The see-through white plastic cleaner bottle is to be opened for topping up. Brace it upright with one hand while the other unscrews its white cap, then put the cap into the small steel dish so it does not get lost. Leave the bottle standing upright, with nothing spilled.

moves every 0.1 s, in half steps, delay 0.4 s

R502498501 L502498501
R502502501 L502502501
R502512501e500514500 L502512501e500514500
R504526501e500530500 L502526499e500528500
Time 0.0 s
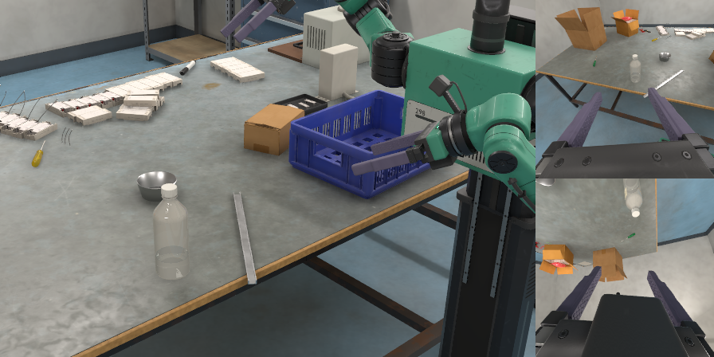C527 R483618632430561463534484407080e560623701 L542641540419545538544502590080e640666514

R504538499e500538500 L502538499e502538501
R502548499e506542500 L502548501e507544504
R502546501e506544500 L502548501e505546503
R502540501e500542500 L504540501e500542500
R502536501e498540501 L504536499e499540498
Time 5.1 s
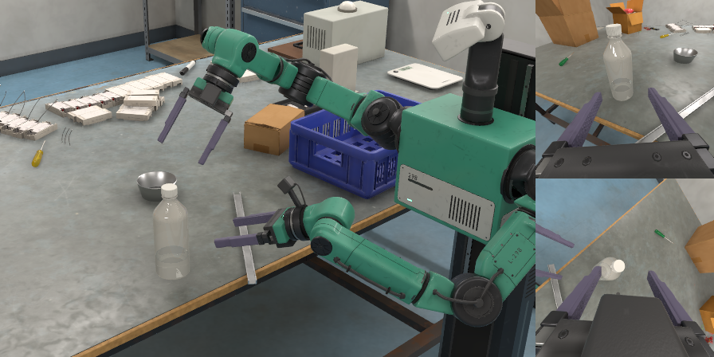C527 R459670605454577455411458520080e523660683 L482707592412534534536500593080e597711543

R493510496512504484490
R488516487517506479500
R492516486522506475495
R494516485523506472500
R494516487523506472495e471474429
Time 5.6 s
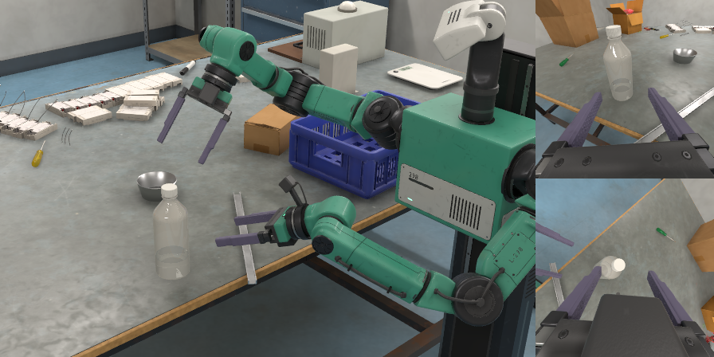C527 R458671605458581459409463519070e515668674 L482707592412534534536500593080e597711543

R494518487524508474500e482456445 Le498502501
R493520491524508476496e492444457
R496522495524508474500e495442454
R499524496522508475500e498446451
R499528498520508482500e500462456
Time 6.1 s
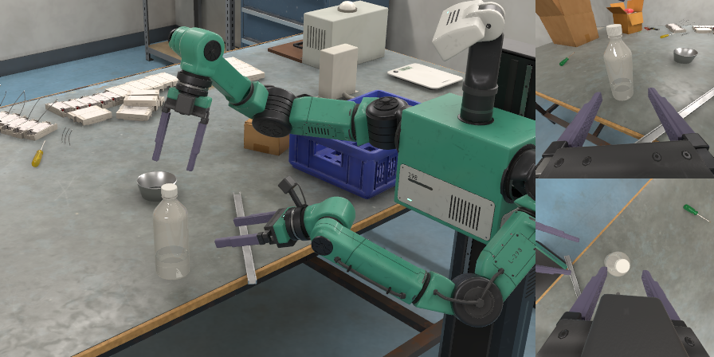C527 R455676601479596479403483519060e506664654 L482707592412534534536500593080e597711543

R501534502515506487500
R502534501509502493500
R502532501
R502520501500500500500
hold
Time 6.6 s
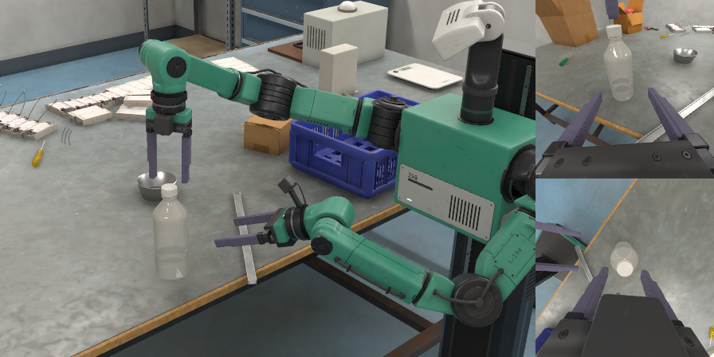C527 R454684600499600499403499524056e506653642 L482707592412534534536500593080e597711543

hold
R504498499
hold
R502498501500500500488
R502498499
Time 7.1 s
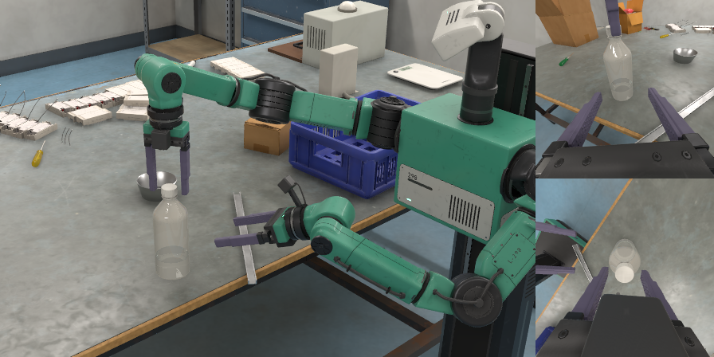C527 R454689600500600500403500524056e505655643 L482707592412534534536500593080e597711543

hold
hold
R504498499501500502460
R504498499501500502460
R504498501500500500490
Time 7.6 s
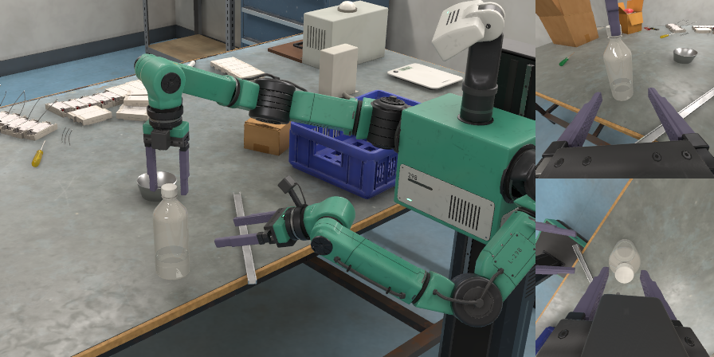C527 R453689600500600500403500524044e505655643 L482707592412534534536500593080e597711543

R510484499500496500490
R520466498500488500490
R537466498498482501500e502484516
R553484497500478500500e506494534
R548504499500480500500e503506532
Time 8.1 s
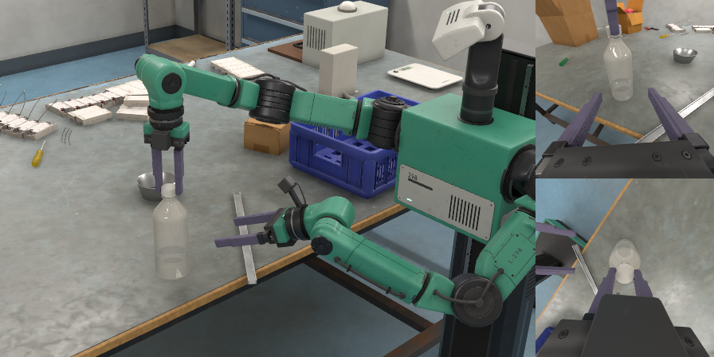C527 R454688600500600500403500522030e505655643 L482707592412534534536500593080e597711543

R529518500499486498500
R513522501
R506516498
R504508499
hold
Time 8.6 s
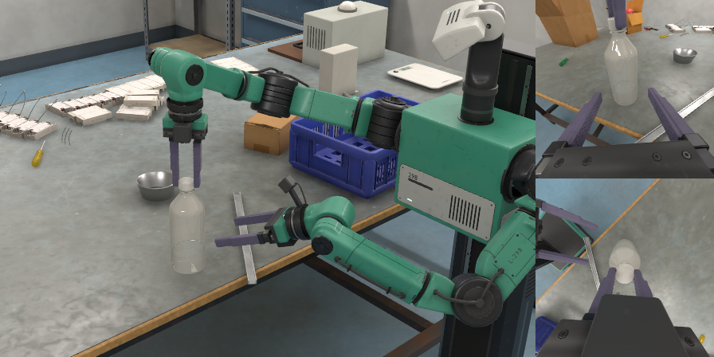C527 R463686600499600500400499506030e506655650 L482707592412534534537500593080e597711543

hold
hold
hold
Le494490487
Le490472463
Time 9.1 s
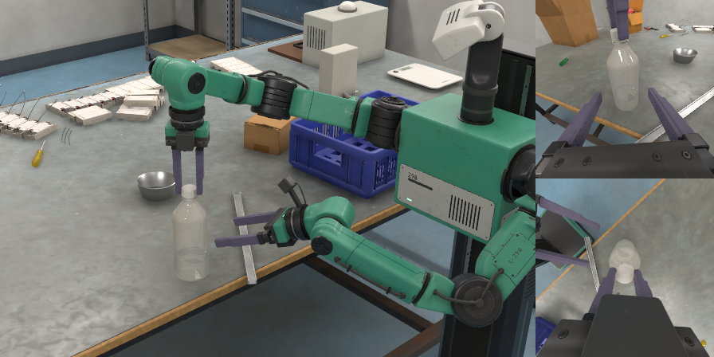C527 R464689599500600500400500505030e506656651 L482707592412534534536500593080e597711543

Le486458452
Le484450452
Le483444455
Le485442461
L487504506e477456486
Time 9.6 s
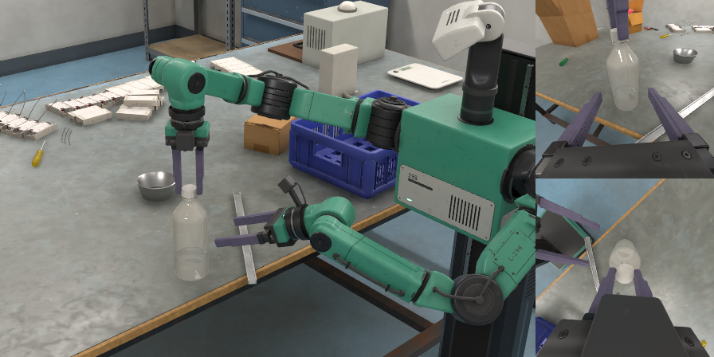C527 R464689599500600500400500505030e506656651 L482707592412534534536500593080e595706537

L463516515e466474520
L443522525e456482544
L434526530
L439524528
L452518520
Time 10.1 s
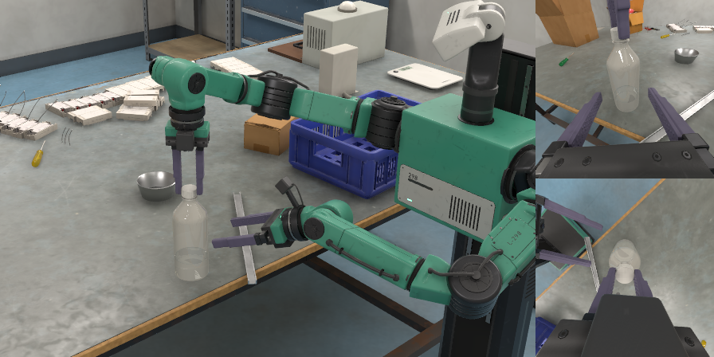C527 R464689599500600500400500505030e506656651 L476709594412534534536500593080e590694531

L467512514
L476508511
L486504508
L495502504
hold
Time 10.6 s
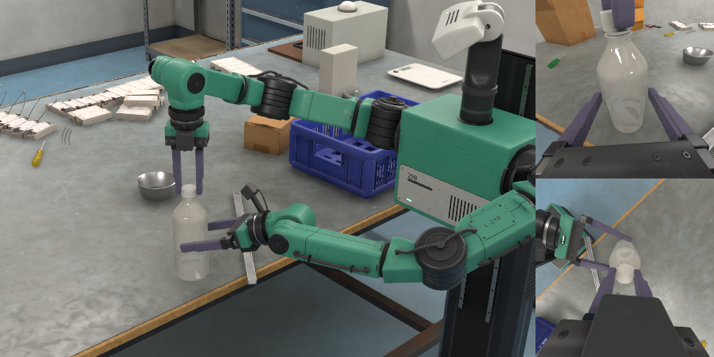C527 R464689599500600500400500505030e506656651 L462715600413534534537500593080e579689545

L504496501498498501484
hold
L504498501500500500500
hold
hold
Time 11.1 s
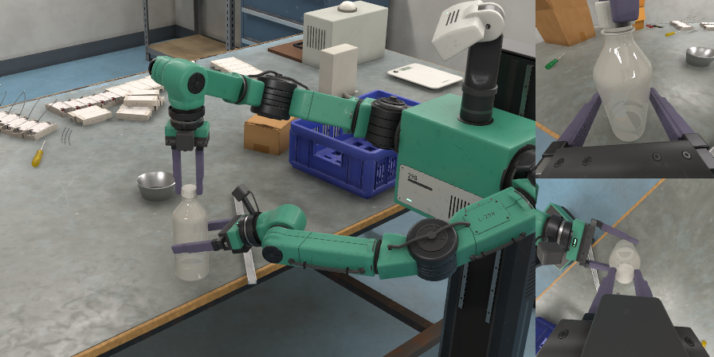C527 R464689599500600500400500505030e506656651 L460716600412534534536501593070e578689549

L504498501500500500492
hold
hold
hold
hold
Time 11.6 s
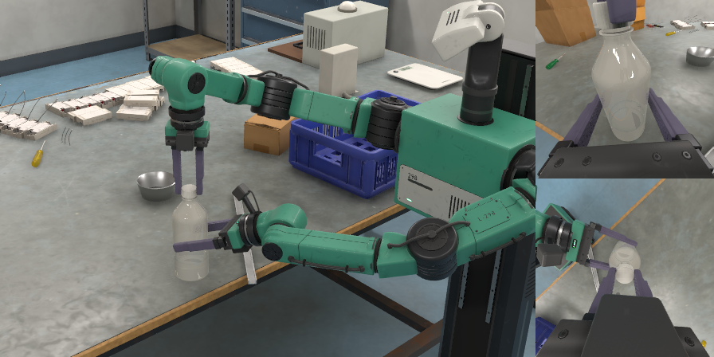C527 R464689599500600500400500505030e506656651 L460716601412534534536500593070e578689549

L506498500
L507496502
hold
hold
R502498499501496502500
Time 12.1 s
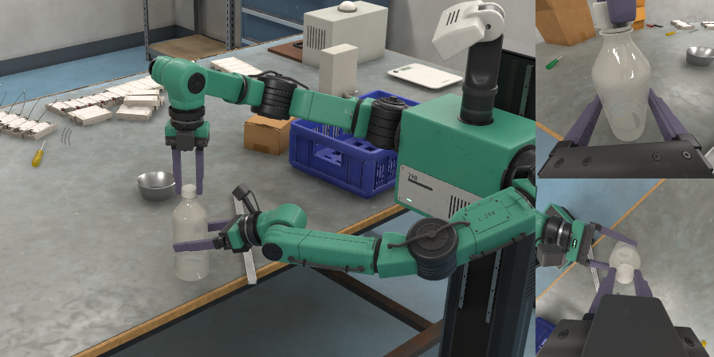C527 R464689599500600500400500505030e506656651 L460716601412534534536500593070e578689549

R502498499501480502500
R502498501500460500500
R504498501500434500500
R504498501500414500500
R506498500502400499500
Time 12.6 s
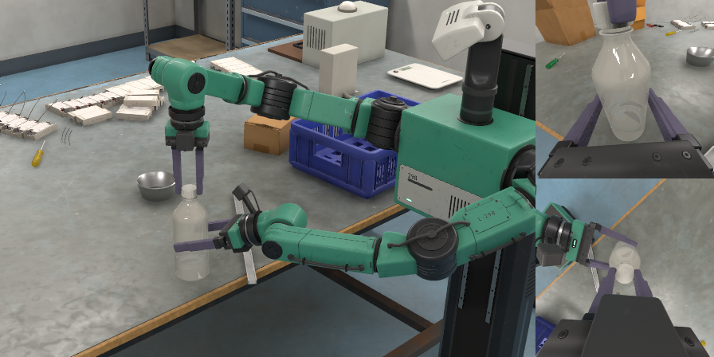C527 R463689599500600500400500497030e506656651 L460716600412534533535500594070e578688549

R504498501500394500500
R504498499500392500500
R502498499500390500500
R502498499501390502500
R502498501500392500500
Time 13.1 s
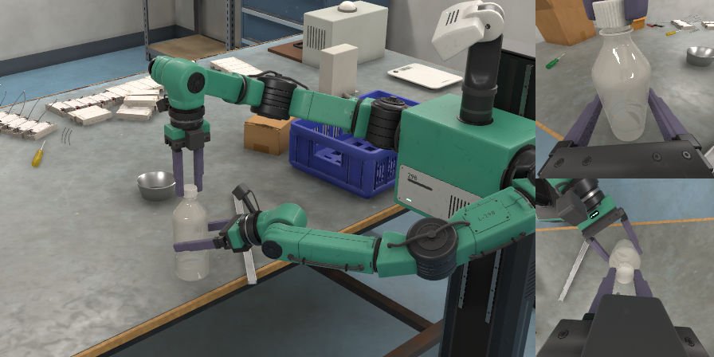C527 R464689599500600500430500429030e506656651 L460716601413535534536500593070e578689549

R502498501500392500500
R504498501500390500500
R504498501500390500500
R502498499500390500500e501494498
R502498499500392500500
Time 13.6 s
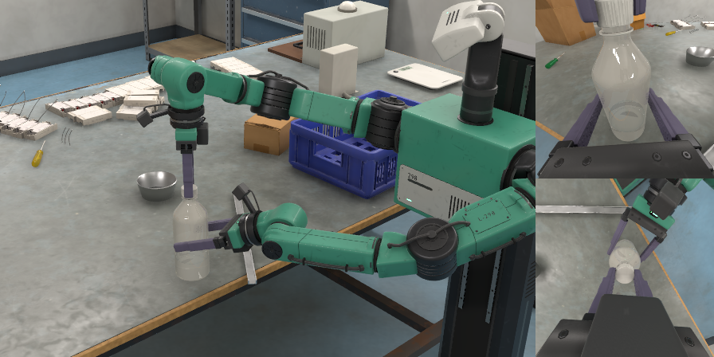C527 R464689599500600500525499403030e506656651 L460716601413535534536500593070e578689549

R502498501500392500500
R504498501501390502500
R504498501501390502500
R502498501500392500500
R502498499502392499500
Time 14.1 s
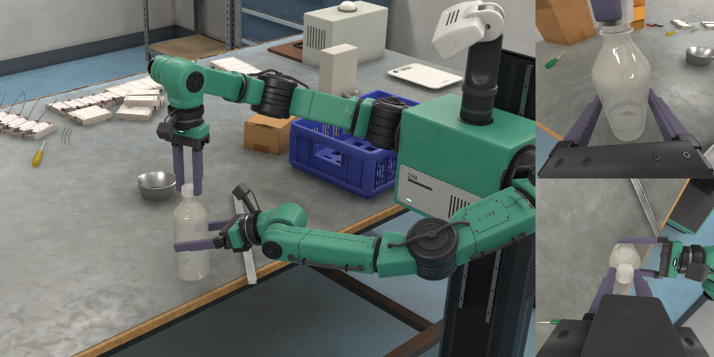C527 R464688599501600499598499481030e506655651 L460716601413535534536500593070e578689549

R502498499502390501500
R502498501501390502500
R502498501501390502500
R502498501501392502500
R502498499501392502500
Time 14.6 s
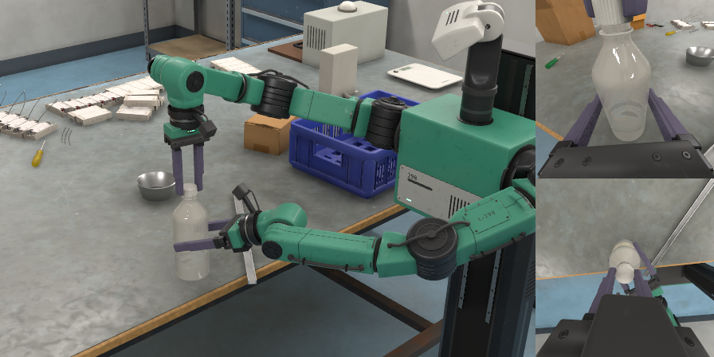C527 R464688599501600500574499568030e506655650 L460716601413535534536500593070e578689549

R502498499501396502500
R502496499501420502500
R504492499500450500500
R504490499500470500500
R504492499501482502500
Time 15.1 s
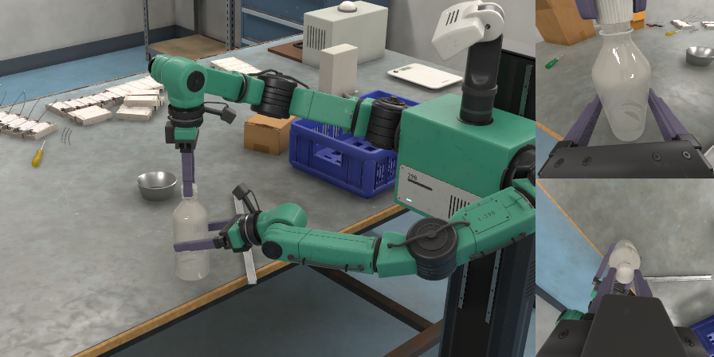C527 R464688599500600500474500597030e506655651 L460716601413535534536500593070e578689549

R504494501501492502500
R502496501
hold
hold
R504478501500502500500e503484495
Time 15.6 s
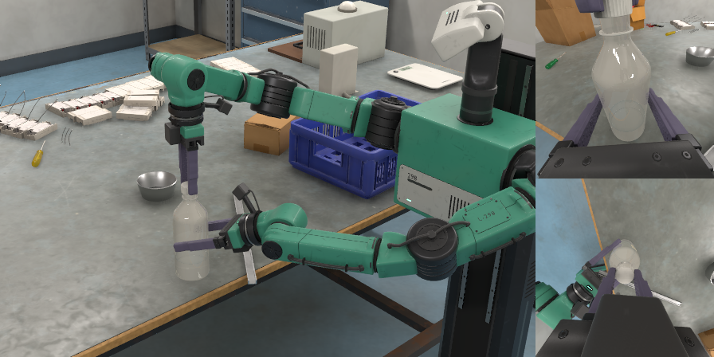C527 R464687599500600500454500589030e506655650 L460716601413535534536500593070e578689549

R500458508500506500500e504472491 L506496500501500502510
R491456540501516504500e507472510 L506496500
R480468574502528506500e512480534
R473486595502534506500e513494544
R470504600502536506500e514508548
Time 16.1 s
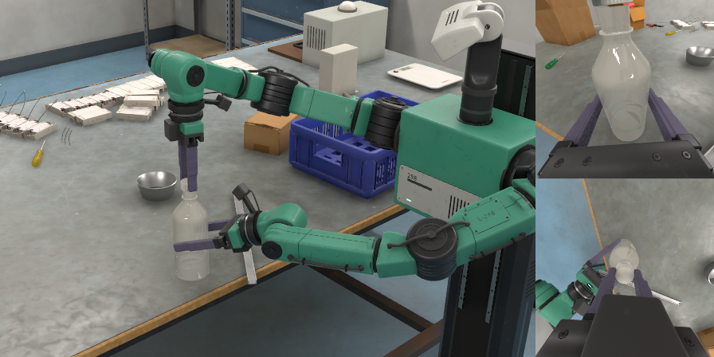C527 R463683600500600500456500590030e507652650 L460716601412534534536500593070e578689549

R470520598502536508500
R471528594502534508500 L508496498
R474536591502534508500 L530488489
R473542589500534506500 L555478480499500498500
R475544586500534508500 L575470472498500494500
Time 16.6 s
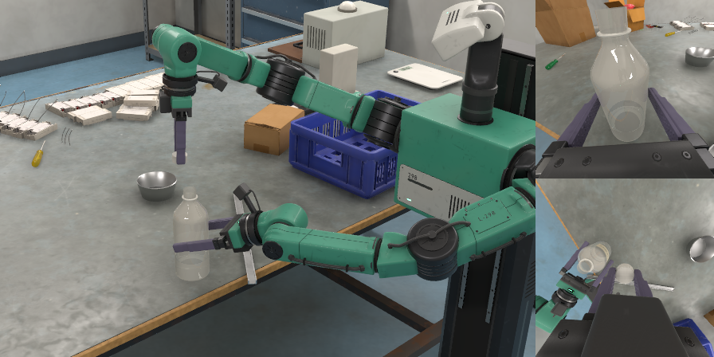C527 R455681624495600502486498599030e511652663 L460716601412534534536500593080e578689549

R475546588500536508500 L586468467497500490500
R473546589498536509500 L584470467494500485500
R473546589498534509500 L575476472493500481500
R473548589498534509500 L558482479495502483500
R471548587498534509500 L542488486496502487500e508476477
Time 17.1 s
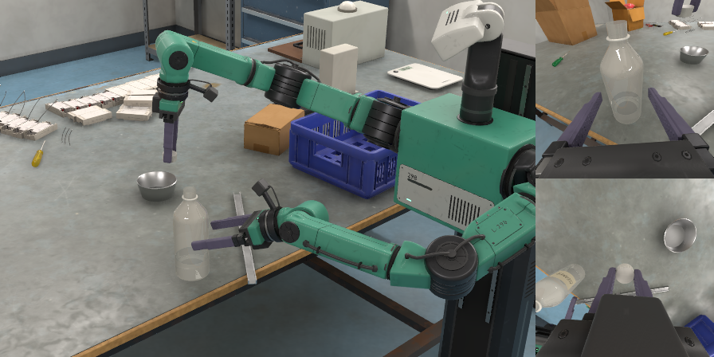C527 R447693649490599504519498598030e515658674 L475710595413537533536500593080e586691533

R472550585496534509500 L523492493
R474552582496534509500
R477550573496532509500 L504498501499500498500
R480546562498526509500 L502498499
R486534546500516506500
